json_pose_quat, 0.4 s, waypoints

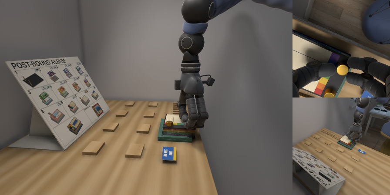R 523 -254 50, -1 -1 -100, -65 76 0, 19, tips 0 -22 159, 15 20 160, -15 20 160. Base. Camera 347 365 295, 46 -85 -23, -88 -48 -1
{"arm": {"position": [0.523, -0.254, 0.050], "rotation": [0.006, 0.345, -0.939, 0.000], "gripper": 0.019, "thumb": [0.000, -0.022, 0.159], "index": [0.015, 0.020, 0.160], "middle": [-0.015, 0.020, 0.160]}, "base": [0.000, 0.000, 0.000]}

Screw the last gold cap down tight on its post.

{"arm": {"position": [0.524, -0.252, 0.050], "rotation": [0.005, 0.678, -0.735, -0.004], "index": [0.015, 0.021, 0.160]}}
